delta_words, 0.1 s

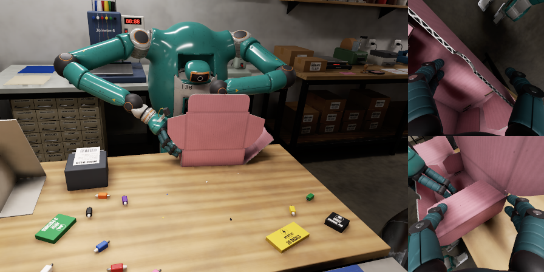R -51 494 981, 81 54 -20, -32 13 -94, 109, tips 0 -63 146, 12 63 147, -12 62 147. L 78 545 1084, 2 100 1, 59 -2 80, 113, tips 0 64 145, 12 -64 146, -12 -68 146. Base. Camera 564, 2 43 90, 100 -5 0

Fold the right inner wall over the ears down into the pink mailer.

R left 7 down 2 away 1 tipaway 1 cw 7 tipleft 5 open 1t500500499i500499500m500501499 L right 1 down 7 away 1 tipaway 2 tipright 1 close 3t500501500i500504502m500503500 B500500500
